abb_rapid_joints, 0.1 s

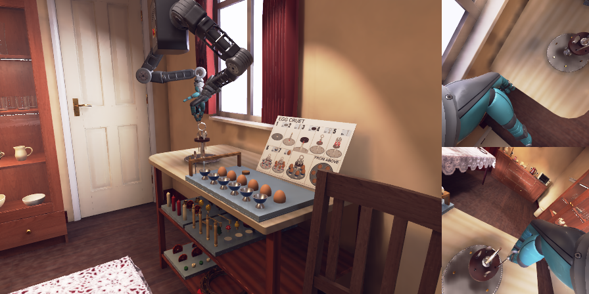R joints 47 21 -106 108 78 -79 -95, 127 -24 235, 0 0 -100, -99 -12 0, 0, tips 15 39 124, 16 54 126, 6 45 62, -10 43 56. L joints -39 19 -7 138 9 -104 12, 143 241 284, -70 11 -71, -71 5 70, 96, tips 15 12 123, 21 -106 124, 4 -106 125, -13 -107 122. Torso joints 715. Base. Camera -224 -1690 436, 27 94 -21, 96 -28 -1
T_ROB_R: MoveAbsJ [46.6,20.5,-105.8,108.0,78.3,-79.0,-95.4], vmax, fine, tool0;
T_ROB_R: g_MoveTo 0.0;
T_ROB_R: Set_thumb [14.8,39.4,124.0];
T_ROB_R: Set_index [16.3,53.6,125.5];
T_ROB_R: Set_middle [6.3,45.0,62.3];
T_ROB_R: Set_ring [-10.0,43.4,55.5];
T_ROB_L: MoveAbsJ [-39.0,18.6,-7.1,137.9,9.2,-104.1,12.2], vmax, fine, tool0;
T_ROB_L: g_MoveTo 96.0;
T_ROB_L: Set_thumb [15.1,12.0,123.1];
T_ROB_L: Set_index [21.1,-105.7,124.2];
T_ROB_L: Set_middle [4.0,-106.2,125.3];
T_ROB_L: Set_ring [-12.5,-106.9,121.6];
Set_torso [714.8];
Set_base [0.0,0.0,0.0];

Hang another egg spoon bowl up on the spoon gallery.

T_ROB_R: MoveAbsJ [46.6,20.9,-106.0,107.8,78.2,-78.8,-96.0], vmax, fine, tool0;
T_ROB_R: Set_thumb [16.2,52.0,119.2];
T_ROB_R: Set_index [18.4,41.5,121.0];
T_ROB_R: Set_middle [6.2,45.0,62.1];
T_ROB_R: Set_ring [-10.0,43.5,55.5];
T_ROB_L: Set_thumb [15.0,11.9,123.1];
T_ROB_L: Set_index [21.1,-105.6,124.2];
T_ROB_L: Set_ring [-12.6,-106.9,121.5];
